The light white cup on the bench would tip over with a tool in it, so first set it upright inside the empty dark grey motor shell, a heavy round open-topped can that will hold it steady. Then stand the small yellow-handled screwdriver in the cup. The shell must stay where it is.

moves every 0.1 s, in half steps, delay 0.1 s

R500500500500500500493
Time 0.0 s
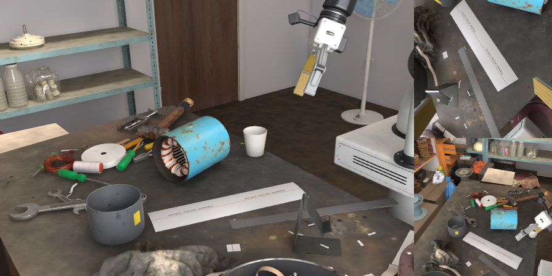C523 R553587515462588472503531595144

R494510518502500501500
R484524544505500503487
R471540573510502506500
R461552598514502508493
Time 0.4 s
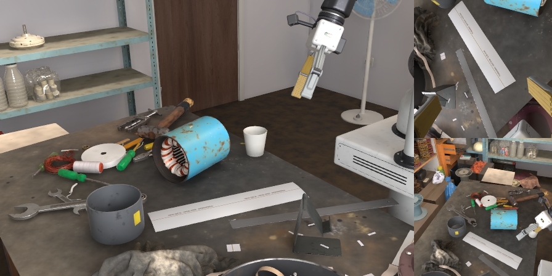C523 R552589518461588473503530595131

R456560611518504508500
R455564617520504509494
R455566620523504509500
R455566620524504507494
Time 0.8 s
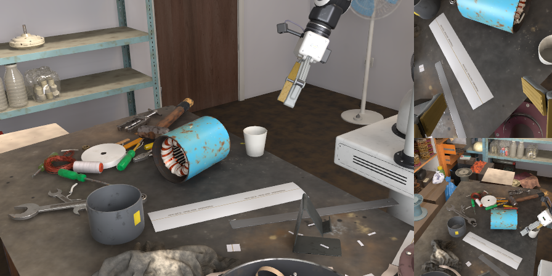C523 R546598534457588481502523597118

R455568620525504505500
R455568620525506505493
R458568615523504504500
R461568607521504503500
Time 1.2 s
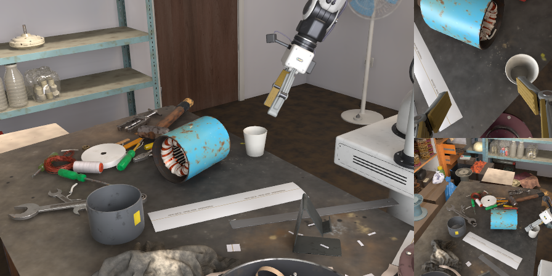C523 R539608553454588491504512599105

R467566592518504501500
R473564574516504500500
R481552552
R489532531509502501500
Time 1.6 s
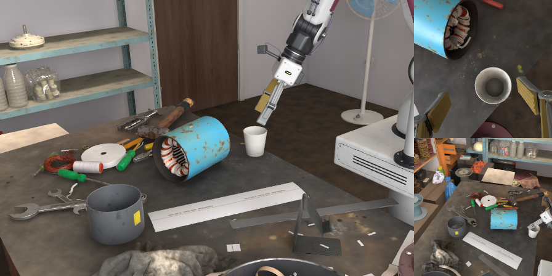C523 R534618566453588500505503600105

hold
hold
hold
hold
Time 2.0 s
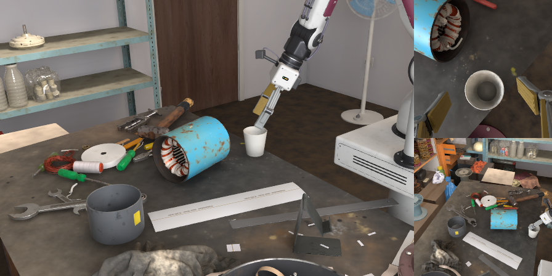C523 R533621569453588503506500600105

R498502499
R496518500
R491536499500500500492
R488548500
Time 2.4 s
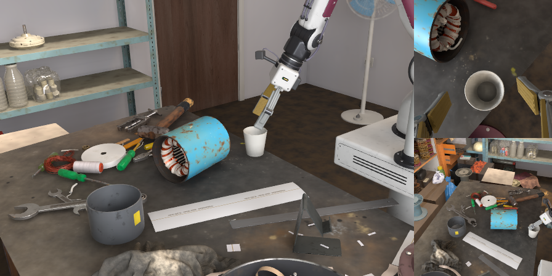C523 R532622569453588503506500600105

R488548500500500500485
R491544499
R491536499
hold
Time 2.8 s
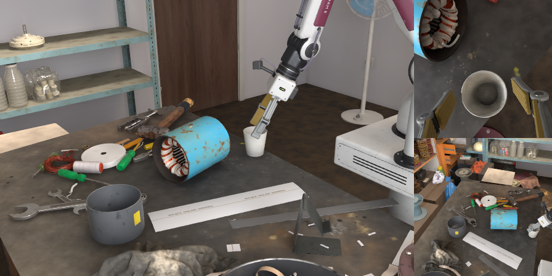C523 R531630569453588503506500600090

R497512501
hold
R500502500500500500473
hold
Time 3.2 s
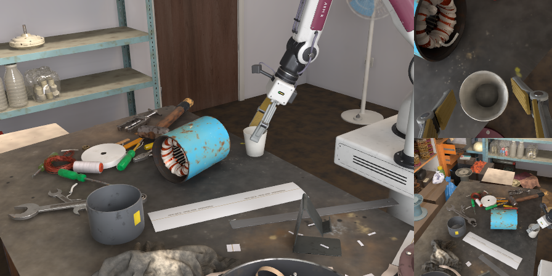C523 R530632569453588503506500600090

hold
hold
hold
hold
hold
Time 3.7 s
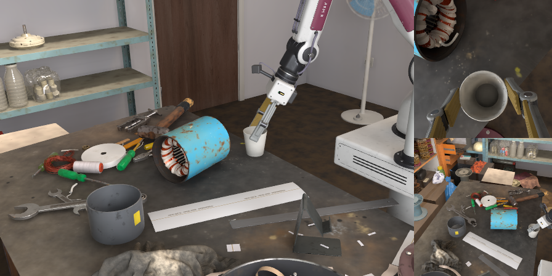C523 R530632569453588503506500600070

hold
hold
R500500500500500500493
R500500500500500500504
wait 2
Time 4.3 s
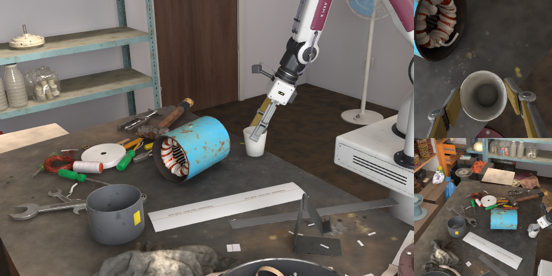C523 R530632569453588503506500600068

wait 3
R498470499500500504500
R497436498499502509500
R492398493500502516500
R486376487499500522500
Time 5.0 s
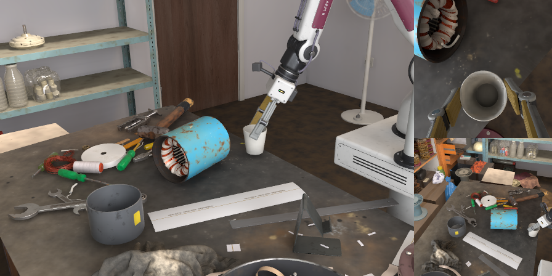C523 R530627569451587503506500600068

R476366474497496526500
R462366462496492527500
R446380441493486524500
R431398425491480520500
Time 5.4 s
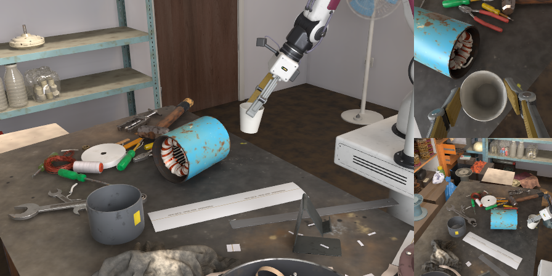C523 R527609566441581502505501600068

R416424409487476514500
R408446400484472507500
R403468392483470502500
R401484389483468497500
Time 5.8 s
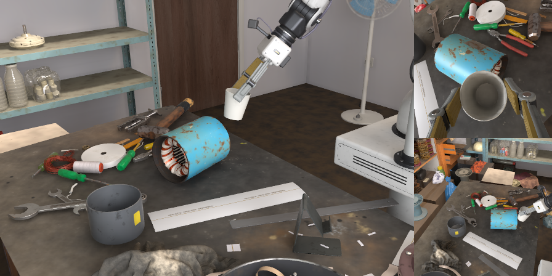C523 R515595554435576491494507600068

R402498387484468491500
R400504386488470488500
R401508389492472486500
R401508389495474485500
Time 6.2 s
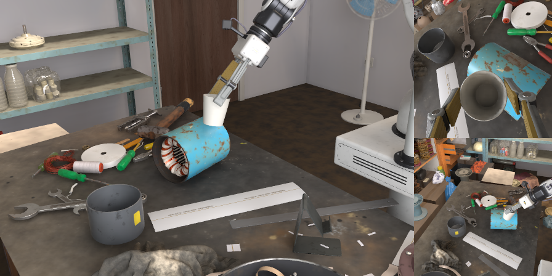C523 R500594536441577474478515596068

R401508389499476486500
R401508389501478487500
R398508389507480488500
R398508389511482490500
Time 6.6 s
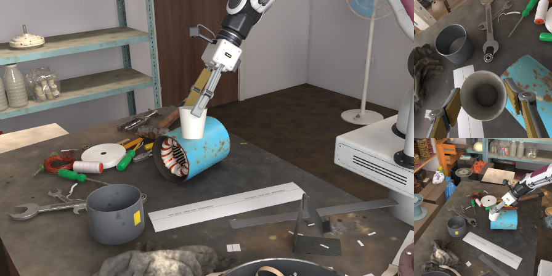C523 R485595519452581466466519592068

R398508389513486494500
R400510390515490495500
R399510392517494498500
R399512392518496501500
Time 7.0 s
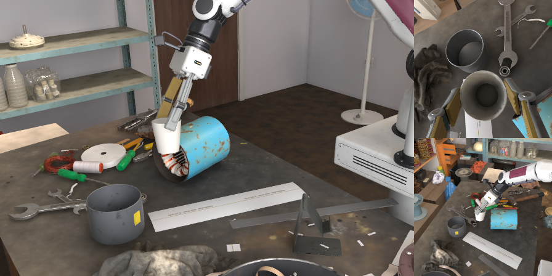C523 R467597500460586468459514590068

R401516396518498506500
R407520402517500507500
R420528414514502508500
R435534429510504506500
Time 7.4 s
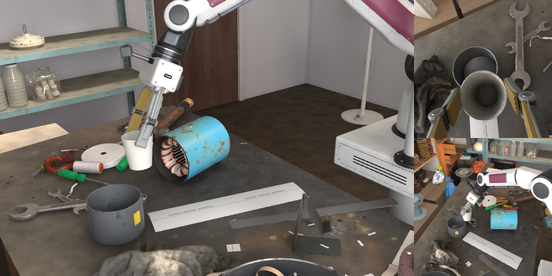C523 R454599486460588475457506590068

R457528454507502504500
hold
hold
hold
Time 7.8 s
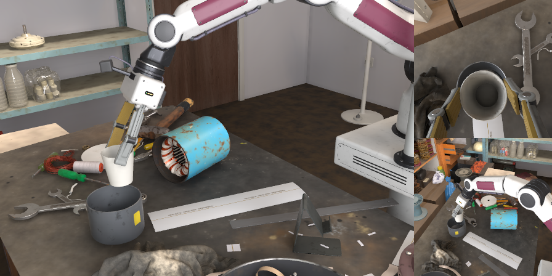C523 R445603477458588480458501591068

hold
R500500500
R498504499
R491520488
R482542476
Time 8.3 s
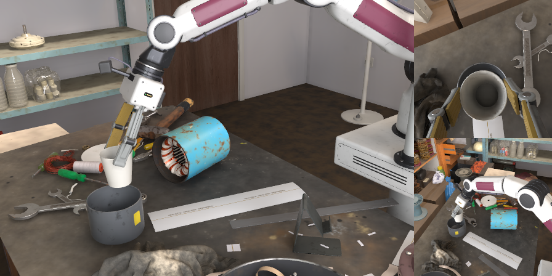C523 R445603477457588480458500591068

R479570472502502501500
R482590476
R490598485
R495594493
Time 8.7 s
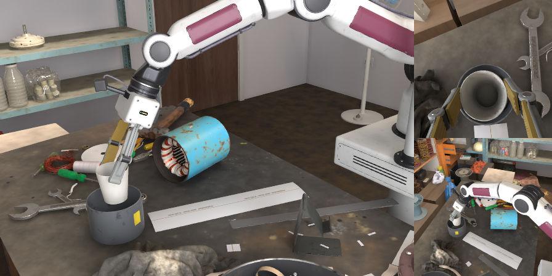C523 R442614473457588481459500591068

R498584499
R500570500
R500556500
R500542500500500500510
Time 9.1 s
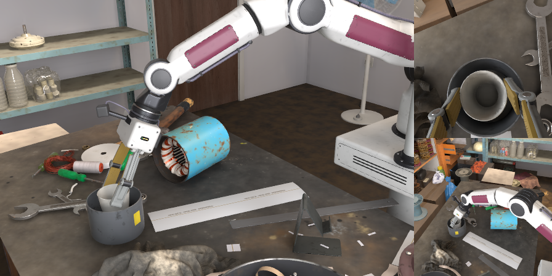C523 R442626473457588481459500591068

R500528500
hold
hold
hold
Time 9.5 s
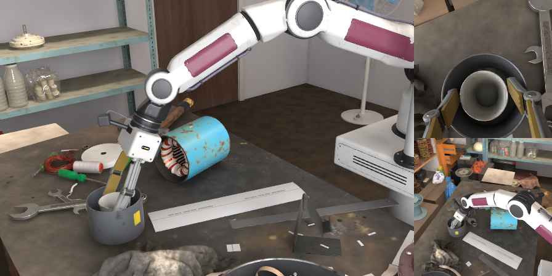C523 R442631473457588481459500591078

hold
R500472500
R500444507
R500422535502498501500
R502422568505496499500
